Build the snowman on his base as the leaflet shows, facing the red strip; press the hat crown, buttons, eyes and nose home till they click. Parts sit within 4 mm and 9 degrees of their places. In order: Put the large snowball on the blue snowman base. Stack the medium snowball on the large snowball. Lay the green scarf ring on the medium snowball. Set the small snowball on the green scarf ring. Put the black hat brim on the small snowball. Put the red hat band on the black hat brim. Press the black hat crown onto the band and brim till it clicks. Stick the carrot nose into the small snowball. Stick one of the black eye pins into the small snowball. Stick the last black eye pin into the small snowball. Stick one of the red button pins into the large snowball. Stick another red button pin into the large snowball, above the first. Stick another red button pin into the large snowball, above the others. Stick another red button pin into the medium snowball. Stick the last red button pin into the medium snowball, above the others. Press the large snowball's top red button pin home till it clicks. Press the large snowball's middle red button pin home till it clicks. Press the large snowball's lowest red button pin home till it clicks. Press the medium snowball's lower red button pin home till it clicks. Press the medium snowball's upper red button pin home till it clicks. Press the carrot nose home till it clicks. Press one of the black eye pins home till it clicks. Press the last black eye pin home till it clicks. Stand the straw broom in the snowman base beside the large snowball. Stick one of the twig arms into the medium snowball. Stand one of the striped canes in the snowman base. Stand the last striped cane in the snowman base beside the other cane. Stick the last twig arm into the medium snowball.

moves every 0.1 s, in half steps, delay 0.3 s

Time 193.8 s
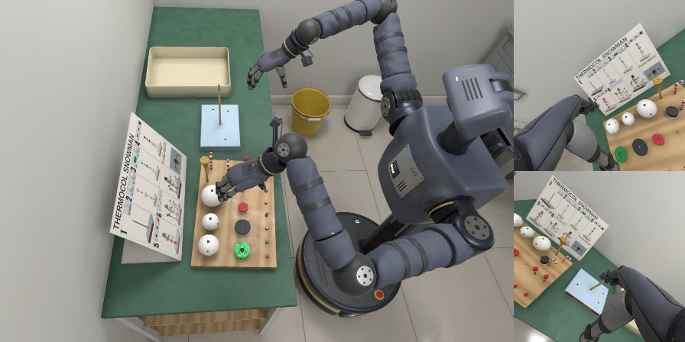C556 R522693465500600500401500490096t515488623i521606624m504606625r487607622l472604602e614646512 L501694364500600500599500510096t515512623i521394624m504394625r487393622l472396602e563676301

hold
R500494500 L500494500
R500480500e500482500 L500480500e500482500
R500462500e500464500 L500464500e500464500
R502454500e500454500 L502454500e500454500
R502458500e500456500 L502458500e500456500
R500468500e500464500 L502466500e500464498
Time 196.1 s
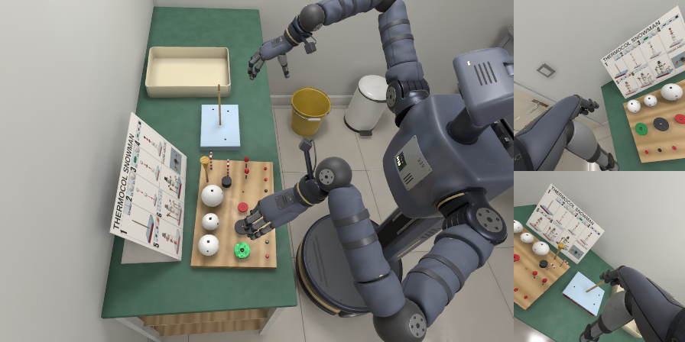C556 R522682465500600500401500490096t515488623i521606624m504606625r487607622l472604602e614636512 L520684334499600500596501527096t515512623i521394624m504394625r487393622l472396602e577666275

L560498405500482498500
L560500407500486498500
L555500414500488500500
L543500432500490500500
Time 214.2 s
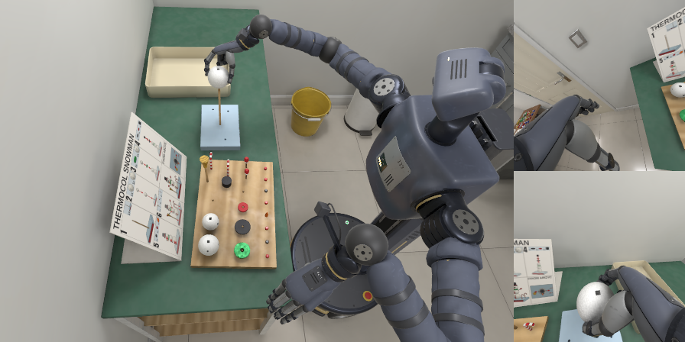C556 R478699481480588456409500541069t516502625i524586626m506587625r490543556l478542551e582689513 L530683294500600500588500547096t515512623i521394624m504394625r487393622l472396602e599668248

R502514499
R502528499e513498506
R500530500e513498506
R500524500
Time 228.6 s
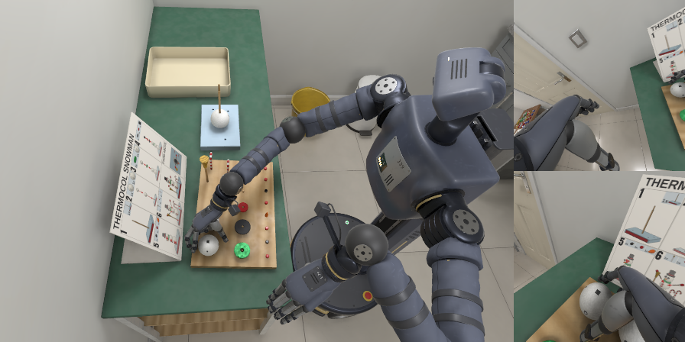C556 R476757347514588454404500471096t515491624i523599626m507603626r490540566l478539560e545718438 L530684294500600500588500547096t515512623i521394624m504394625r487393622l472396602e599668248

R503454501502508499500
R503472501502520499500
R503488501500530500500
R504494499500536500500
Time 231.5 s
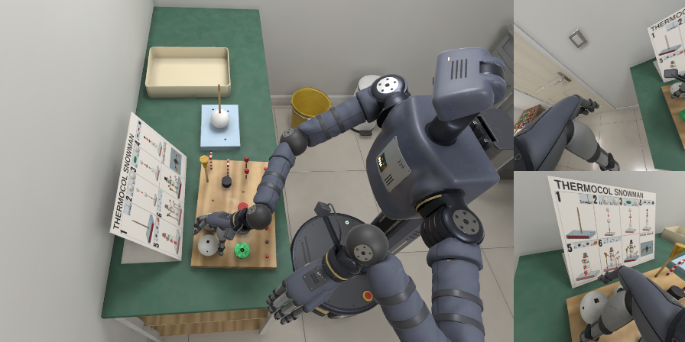C556 R476750346469588464425500566095t515491624i523599626m507603626r490540566l478539560e544713420 L530683294500600500588500547096t515512623i521394624m504394625r487393622l472396602e599668248

R500512500e496494501
R501506502e499496503
hold
hold
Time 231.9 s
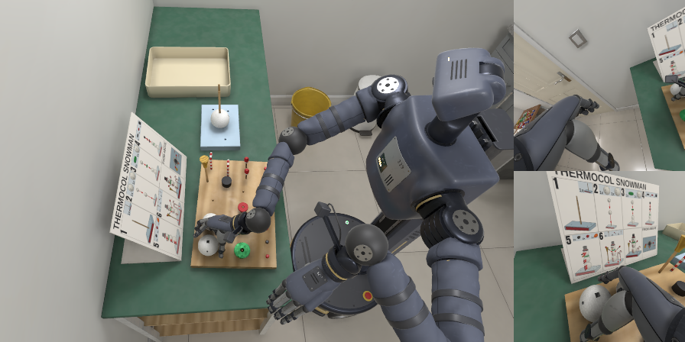C556 R476756346469588464425500566095t515491624i523599626m507603626r490540566l478539560e543712421 L530684294500600500588500547096t515512623i521394624m504394625r487393622l472396602e599668248

Rt500506501i501501499m500497500
Rt500507501i501500499m500496500
Rt500506500i500501499m500496500
R500500500t500504500m500496500
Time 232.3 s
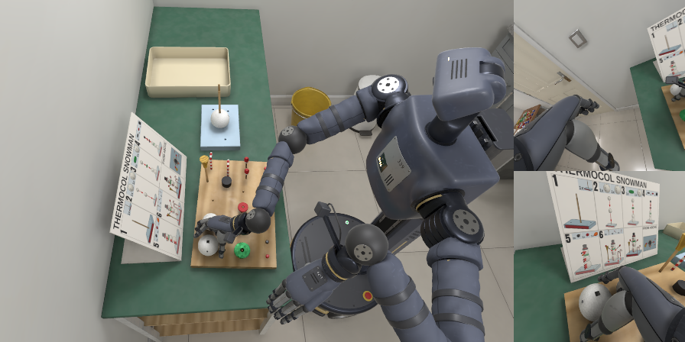C556 R476757347469588464425500566095t515491624i523599626m507603626r490540566l478539560e543711421 L530683294500600500588500547096t515512623i521394624m504394625r487393622l472396602e599668248

Rt500503500i500504498m500496500
Rt500505500i501504498m500496500
Ri501509498m500496500
Rt500504500m500495500
Rt500504500m500495500
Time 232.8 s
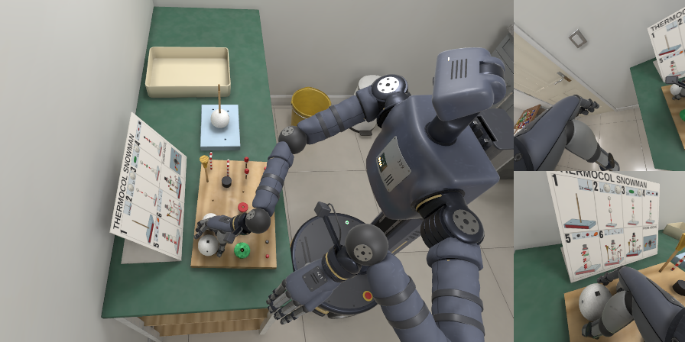C556 R476757347469588464425500566082t515499625i523595627m507597626r490540566l478539560e543711421 L530684294500600500588500547096t515512623i521394624m504394625r487393622l472396602e599668248

Rt500504500i500504499m500495500
Rt500504500m500495500
Rt500504500m500495500
R500500500m500495500
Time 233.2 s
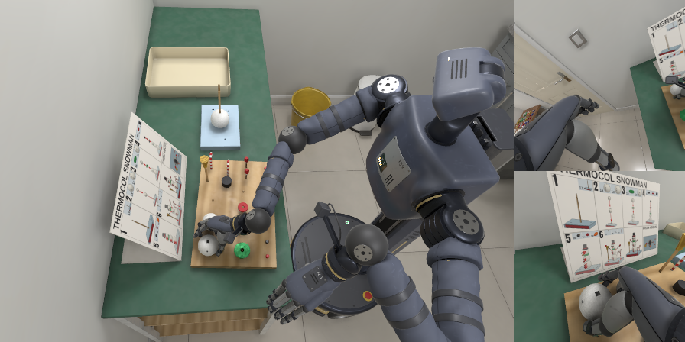C556 R476757347469588464425500566077t515504625i524601626m506591626r490540566l478539560e543711421 L530684294500600500588500547096t515512623i521394624m504394625r487393622l472396602e599668248

Rt500499500m500500499
Rt500504500i500497501m500498499l500500499
Rt500511500i500494502m500495500r500500497l501500497
Rt500515499i499493502m500493499
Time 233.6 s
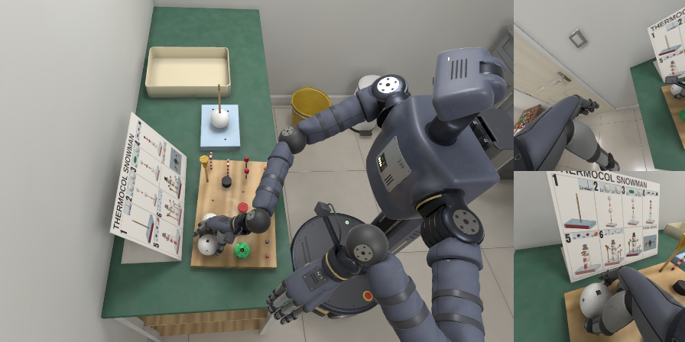C556 R476757346469588464425500566072t515508625i524604625m506586626r490540566l478539560e543711421 L530683294500600500588500547096t515512623i521394624m504394625r487393622l472396602e599668248

Rt500513499r500500497l501501497
Rt500512499i500496501m500491499r499500497l501500497
Rm500490499l500500498
Ri500498500r500500497l500500498
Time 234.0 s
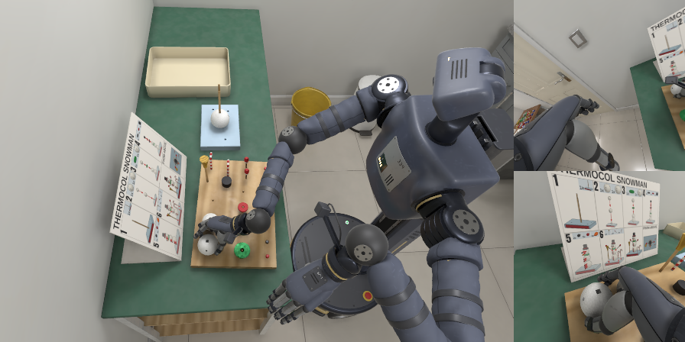C556 R476757346469588464425500566066t516511625i523597627m506586625r491540563l479539557e543711421 L530683294500600500588500547096t515512623i521394624m504394625r487393622l472396602e599668248

Rt499509499m500493499
Rt500503500i500501500m500498500r500501500l501500500
Rt500499500i500503500m500501500r500500502
Rt500498500i500503500m500503500l500500501
Rt500497500m500504500l500500501
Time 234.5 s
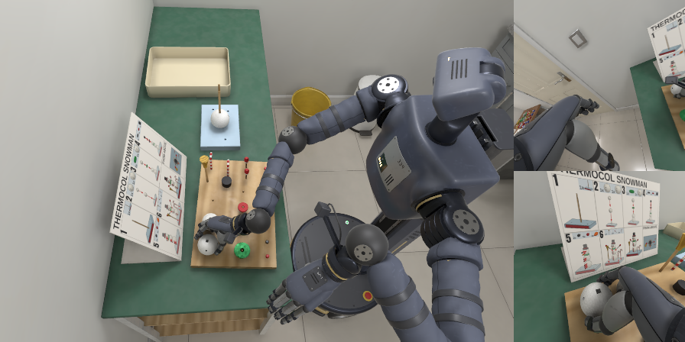C556 R476757346469588464425500566064t516511625i523594627m506586625r490540560l479539554e543711421 L530683294500600500588500547096t515512623i521394624m504394625r487393622l472396602e599668248

Rt500497500m500505500
Rt500482499i500505499m500514500r500500502l500500502
Ri500506498m500513500
Rt499488499i500506498r500500502l500500502
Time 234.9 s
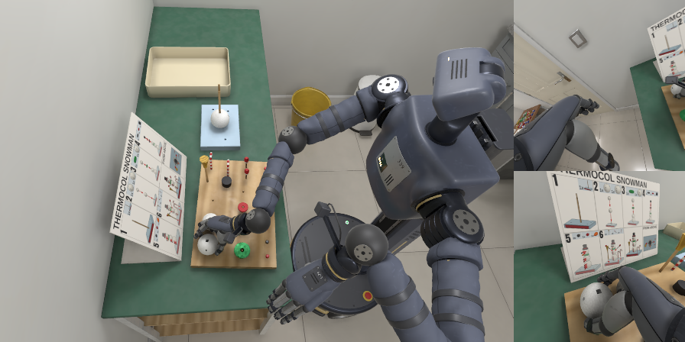C556 R476757347469588464425500566071t516508625i523597627m506590625r490540561l479539555e543711421 L530683294500600500588500547096t515512623i521394624m504394625r487393622l472396602e599668248

Ri500505499r500500502l500500502
Rr500500502
Rr500500502l500500502
hold
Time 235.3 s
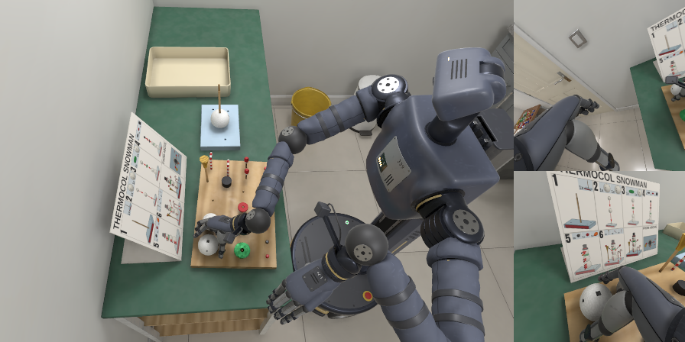C556 R476757347469588464425500566096t515491624i523600626m506603626r490540564l479539557e543711421 L530683294500600500588500547096t515512623i521394624m504394625r487393622l472396602e599668248

Ri500499501
hold
R500496500
R500480500e490482508
R500462500e481464512
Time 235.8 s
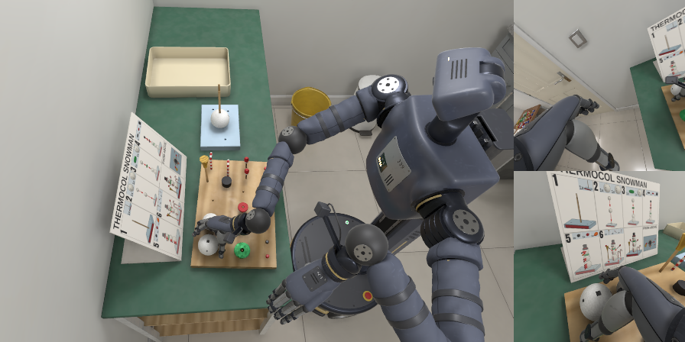C556 R476757347469588464425500566096t515491624i523605624m506603625r490540566l478539560e543711421 L530684294500600500588500547096t515512623i521394624m504394625r487393622l472396602e599668248

R501448502e477454513
R501444502500496500500
R498460501500486500500
R498480501500474500500
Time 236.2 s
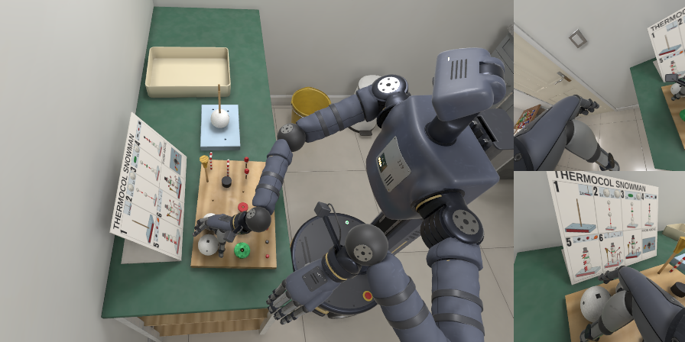C556 R476753346469588464425500566096t515491624i523602626m506603625r490540566l478539560e541708422 L530684294500600500588500547096t515512623i521394624m504394625r487393622l472396602e599668248

R497492503500466500500
R497494503500464500500
R497494503500462500500
R498494501500462500500e495492541
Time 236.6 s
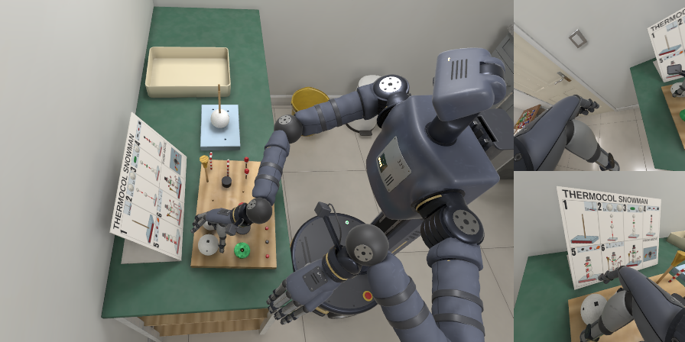C556 R476745346472588461418500558096t515491624i523602626m506603625r490540566l478539560e538703427 L530683294500600500588500547096t515512623i521394624m504394625r487393622l472396602e599668248

R496494501500462500500
R496496501499462498500
R496500501499462498500
R496504501498464501500e496486527
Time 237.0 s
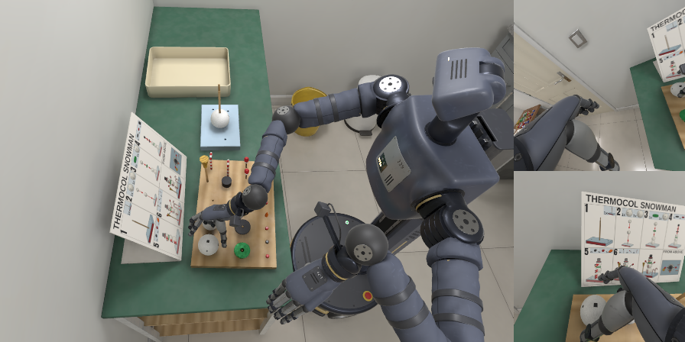C556 R476744347484588455406500534096t515491624i523602626m506603625r490540566l478539560e537702436 L530683294500600500588500547096t515512623i521394624m504394625r487393622l472396602e599668248

R496504501498464501500
R498504501500462500500
R496506501500464500500
R496506500500466500500
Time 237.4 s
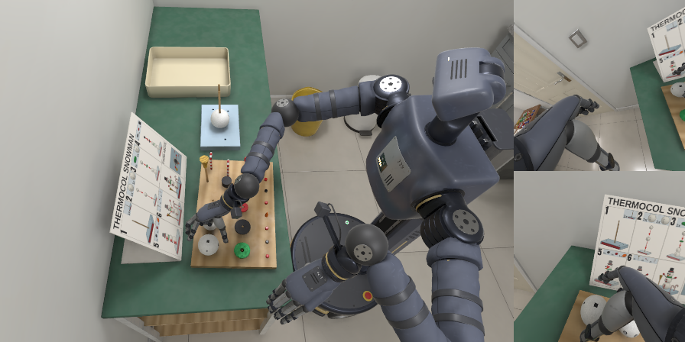C556 R476744347497588452400500506096t515491624i523602626m506603625r490540566l478539560e536700442 L530684294500600500588500547096t515512623i521394624m504394625r487393622l472396602e599668248

R498508501500474500500
R500506500498484501500
hold
R498502501500498500500
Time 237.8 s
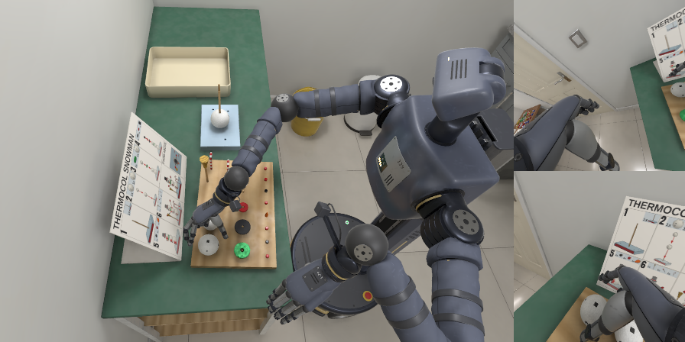C556 R476745347510588453402500480096t515491624i523602626m506603625r490540566l478539560e535698444 L530683294500600500588500547096t515512623i521394624m504394625r487393622l472396602e599668248

R500500500
hold
hold
hold
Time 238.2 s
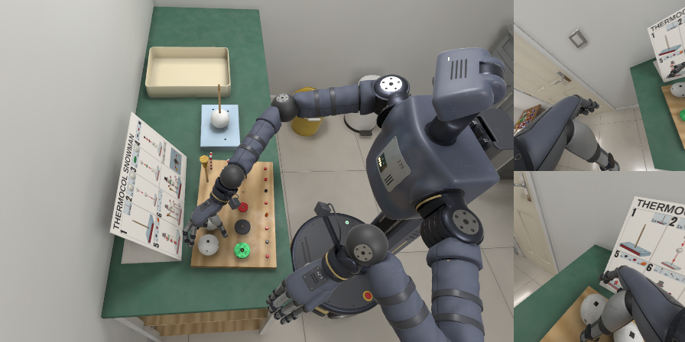C556 R476746347513588454404500473096t515491624i523602626m506603625r490540566l478539560e535698444 L530683294500600500588500547096t515512623i521394624m504394625r487393622l472396602e599668248

R501512502500502500500
R501526502500504500500
R503536501500506500500
R503536501499508498500
R503532501
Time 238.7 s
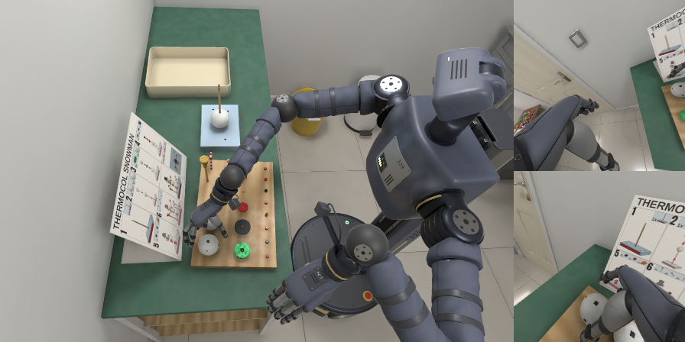C556 R476747347513588454404500473096t515491624i523602626m506603625r490540566l478539560e536698444 L530683294500600500588500547096t515512623i521394624m504394625r487393622l472396602e599668248

R500524500500502500500
R500518500
R500514500
R501508502
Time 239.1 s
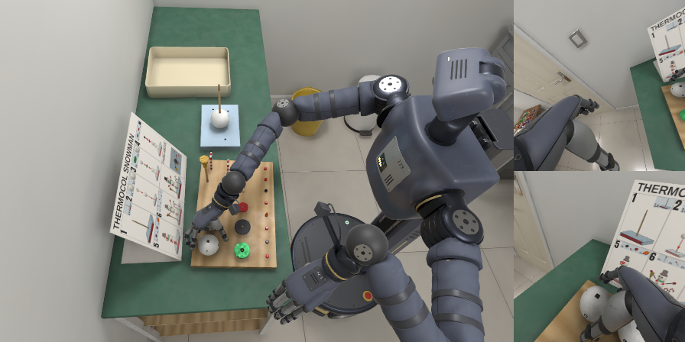C556 R476754347511588453403501477096t515491624i523602626m506603625r490540566l478539560e537702444 L530683294500600500588500547096t515512623i521394624m504394625r487393622l472396602e599668248

hold
hold
Rt500506501i500498500m500496500
Rt500507501
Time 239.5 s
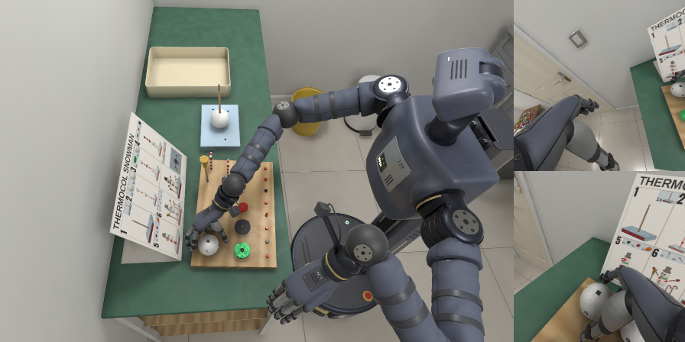C556 R476757347511588453403500477096t515491624i523602626m506603625r490540566l478539560e538704443 L530684294500600500588500547096t515512623i521394624m504394625r487393622l472396602e599668248

Rm500495500
Rt500504500m500495500
Rt500503500m500495500
Rt500503500i501504498m500495500
Rt500503500i501508498m500495500
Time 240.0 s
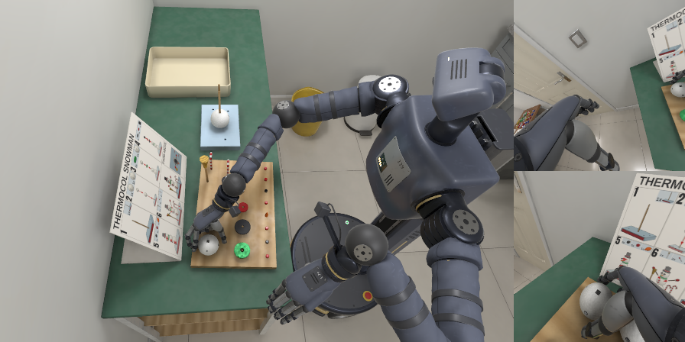C556 R476757347511588453403500477085t515497625i523596627m506599625r490540566l478539560e538704443 L530684294500600500588500547096t515512623i521394624m504394625r487393622l472396602e599668248

Rt500503500m500495500
Rt500503500m500495500
Rt500503500i500503499m500495500
Rt500503500m500495500
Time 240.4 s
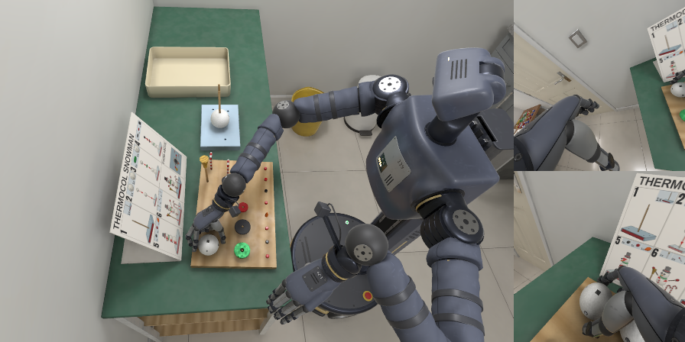C556 R476757347511588453403500477079t515501625i523597627m506593625r490540566l478539560e538704443 L530683294500600500588500547096t515512623i521394624m504394625r487393622l472396602e599668248

Rt500503500m500495500
Rt500503500m500495500
Rm500495500
Rt500501500i501500500m500499500
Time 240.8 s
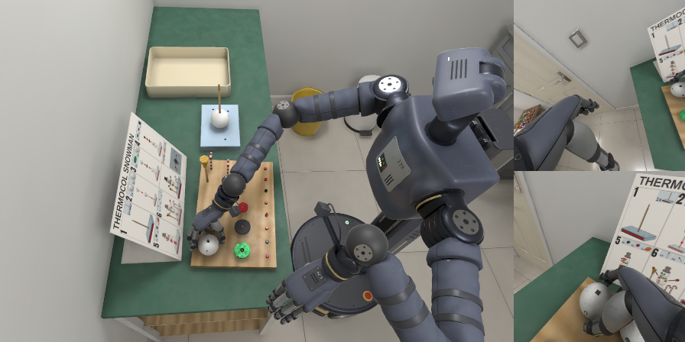C556 R476757347511588453403500477075t515505625i524603625m506587625r490540566l478539560e538704443 L530683294500600500588500547096t515512623i521394624m504394625r487393622l472396602e599668248

Rt500506500i500497501m500497499r500500499l501500499
Rt500512500i500495502m500494499r500500497l501500497
Rt500514500i499495502m500493499
Rt500513499i499495501m500491499r500500497l501500497
Rt500511499m500490498r500500497l501500498
Rl500500498
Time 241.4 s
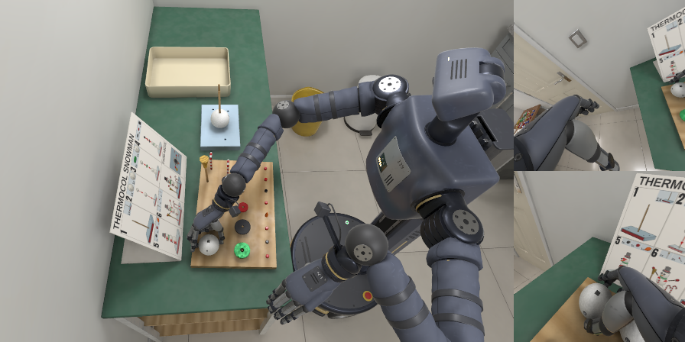C556 R476757347511588453403500477069t515508625i524600626m506584625r490540565l479539558e538704443 L530683294500600500588500547096t515512623i521394624m504394625r487393622l472396602e599668248

Rt499511499i500501499m500488498r499500497l500500498
Rm500489498l500500498
R500496500r500501497l500501498
R500484500
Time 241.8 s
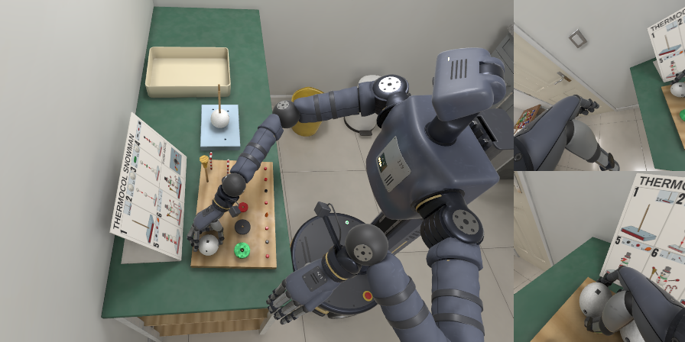C556 R476757347511588453403500477063t516510625i523591628m506584625r491540561l479539555e538704443 L530684294500600500588500547096t515512623i521394624m504394625r487393622l472396602e599668248

R500468500e492478507
R500454506r499501498l500501498
R500446517
R501434540
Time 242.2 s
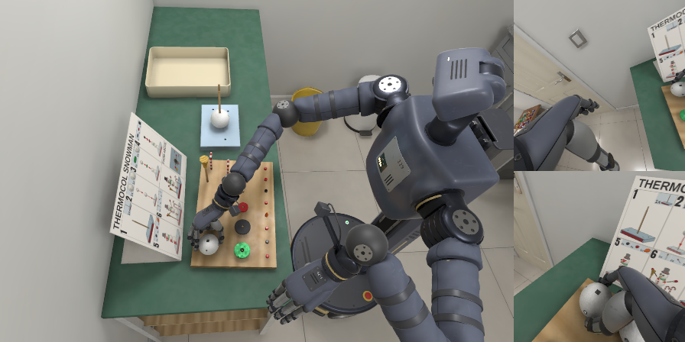C556 R476755347511588453403500477063t515509624i523590628m506584625r490541558l479540553e537704443 L530684294500600500588500547096t515512623i521394624m504394625r487393622l472396602e599668248

R502426564500498500500i501504499r500502499
R501426584
R502432592500496500500e512462584
R501436594e518462583
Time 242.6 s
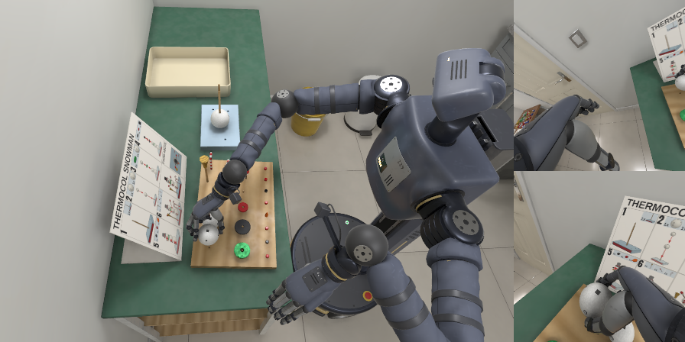C556 R476742353511588453403500477063t515509624i523590628m506584625r490541556l478541551e536698449 L530684294500600501588500547096t515512623i521394624m504394625r487393622l472396602e599668248

R502440596499496498500e524466581
R501444599501496497500e529470577
R501446601502496499500e531472572
R501448601500494500500e536478569
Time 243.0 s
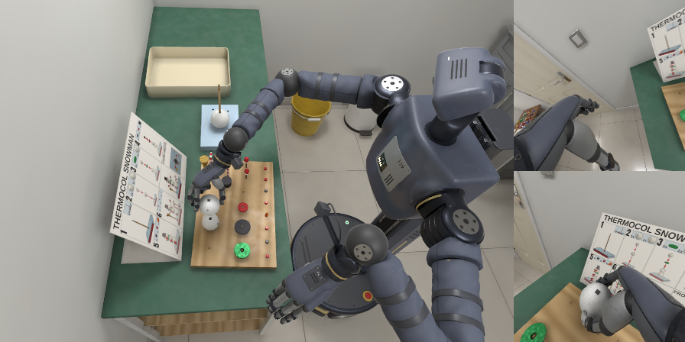C556 R476728372511588453403500476063t515509624i523590628m506584625r490543556l478541551e538690466 L530683294500600500588500547096t515512623i521394624m504394625r487393622l472396602e599668248

R502450603e539478566
R500452603499496498500
R502454603499494498500
R500456603500494500500
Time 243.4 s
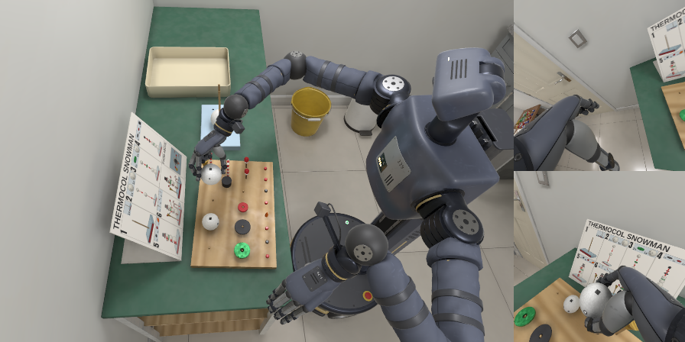C556 R477717393513588454404500473063t515509624i523590628m506584625r490543556l478541551e545684482 L530683294500600500588500547096t515512623i521394624m504394625r487393622l472396602e599668248

R501458605
R501458605502496499500
R502460607
R501462605499496498500e534480532
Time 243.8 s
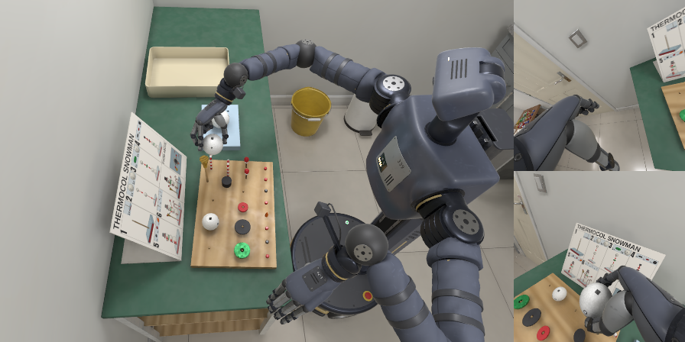C556 R477707416514588454405500469063t515509624i523590628m506584625r490543556l478541551e554681494 L530683294500600500588500547096t515512623i521394624m504394625r487393622l472396602e599668248

R502464607499496498500
R503466609500496500500
R503470609500496500500
R503476609
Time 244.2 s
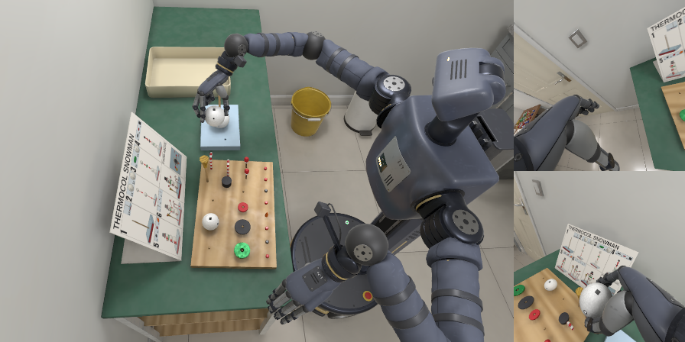C556 R478699438516588455406500467063t515509624i523590628m506584625r490543556l478541551e561678502 L530684294500600500588500547096t515512623i521394624m504394625r487393622l472396602e599668248

R503480609500498500500
R502492607
R501504601
R501520573
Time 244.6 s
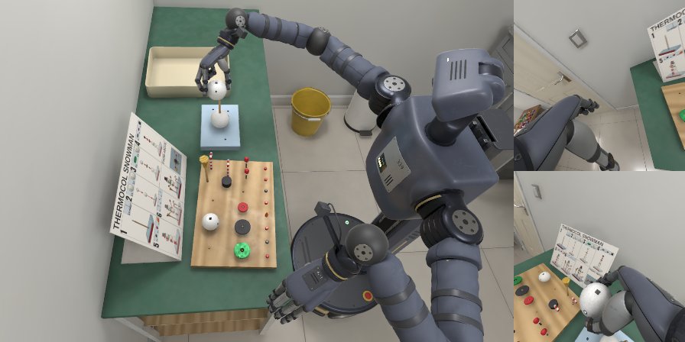C556 R478693459517588455406500465063t515509624i523590628m506584625r490543556l478541551e566676506 L530683294500600500588500547096t515512623i521394624m504394625r487393622l472396602e599668248

R501528540e503502503
R500522515e503498503
R499508503502500499500
hold
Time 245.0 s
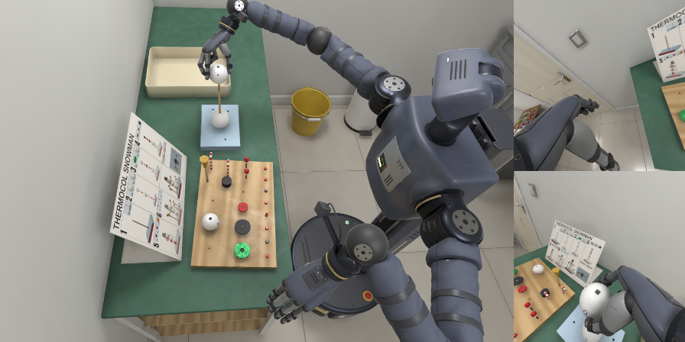C556 R478695480517587455406500465063t515509624i523590628m506584625r490543556l478541551e567676507 L530683294500600500588500547096t515512623i521394624m504394625r487393622l472396602e599668248

hold
hold
R502506499501498502500
R503514501499498503500
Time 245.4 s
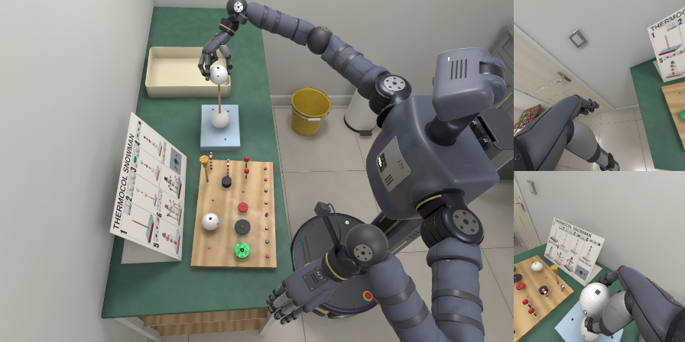C556 R478696481517588455406500465063t515509624i523590628m506584625r490543556l478541551e568676507 L530684294500600500588500547096t515512623i521394624m504394625r487393622l472396602e599668248

R501516502
R500514500
R500514500
R500512500
R500506500
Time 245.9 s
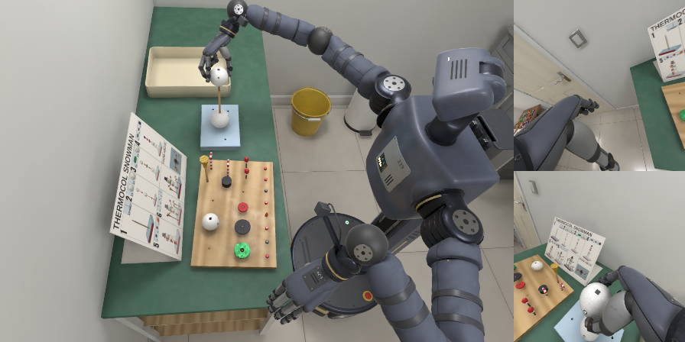C556 R479699481517588455407499464063t515509624i523590628m506584625r490543556l478541551e568677507 L530683294500600500588500547096t515512623i521394624m504394625r487393622l472396602e599668248

hold
hold
R500514500
R500528500
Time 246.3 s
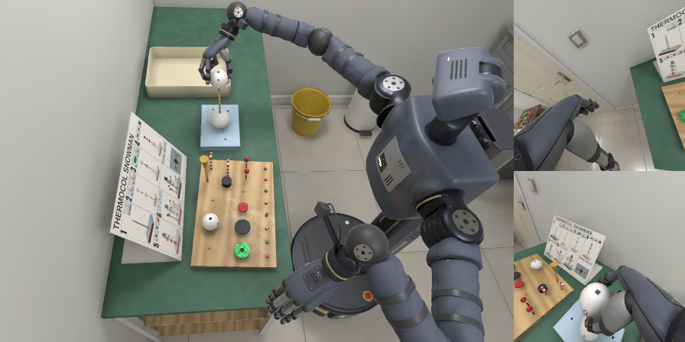C556 R478701481517588455407499464063t515509624i523590628m506584625r490543556l478541551e569677507 L530683294500600500588500547096t515512623i521394624m504394625r487393622l472396602e599668248

R500532500
R500526500
R500520500
R500516500
